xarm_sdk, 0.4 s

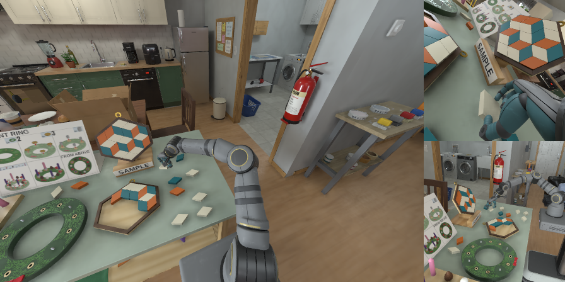R 601 163 853, 0 0 -100, 82 57 0, 21, tips 13 15 91, 14 61 92, 6 37 57. Base. Camera 19 126 1449, 72 -29 -63, -38 -93 0
arm.set_servo_cartesian([600.7, 163.4, 853.4, 179.9, -0.1, 125.1])
arm.set_gripper_position(219)
arm.move_thumb(13.3, 15.4, 91.2)
arm.move_index(14.1, 61.1, 91.8)
arm.move_middle(5.6, 36.5, 56.6)
base.move(0.0, 0.0, 0.0)

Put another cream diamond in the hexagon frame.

arm.set_servo_cartesian([547.5, 265.1, 857.2, 179.8, -1.3, 121.9])
arm.set_gripper_position(62)
arm.move_thumb(13.4, 19.2, 90.3)
arm.move_index(14.8, 56.3, 90.5)
arm.move_middle(5.6, 36.5, 54.8)
base.move(0.1, 0.1, 0.0)
